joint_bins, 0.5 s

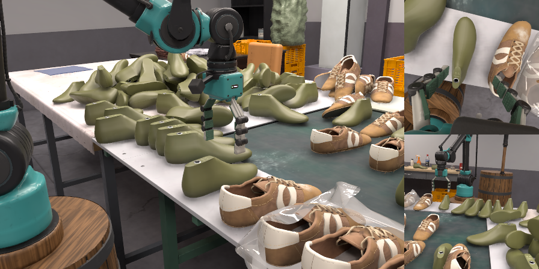R joints -26 5 125 0 90 -18, 628 167 122, 0 1 -100, 70 -71 -1, 103. Camera 741 -647 415, -18 93 -31, 98 18 -4

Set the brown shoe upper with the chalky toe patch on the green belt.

166 142 127 127 128 98 237
